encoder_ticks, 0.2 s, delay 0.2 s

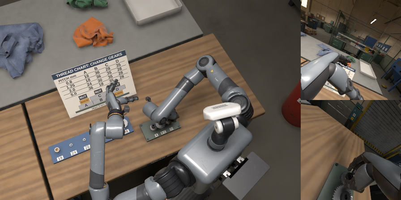R joints 69 38 -95 112 86 -101 -148, 379 -110 934, -1 -1 -100, -50 -86 1, 26, tips 17 25 123, 25 68 124, 6 67 124, -13 40 67. L joints 23 61 5 127 -102 58 -103, 485 85 1363, 15 -88 -45, -99 -15 -4, 96, tips 17 13 122, 29 -106 124, 6 -107 125, -18 -107 121. Torso joints 798. Base. Camera -66 464 2581, 32 -31 -89, -69 -73 0
2836,2482,968,3327,3031,899,360,26,17,25,123,25,68,124,6,67,124,-13,40,67,2310,2743,2104,3495,883,2704,872,96,17,13,122,29,-106,124,6,-107,125,-18,-107,121,798,0,0,2048

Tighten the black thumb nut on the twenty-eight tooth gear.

2831,2483,978,3318,3045,901,380,3,18,39,120,25,62,123,6,61,122,-13,40,64,2310,2743,2103,3495,883,2704,873,96,17,13,122,29,-106,124,6,-107,125,-18,-107,121,798,0,0,2048
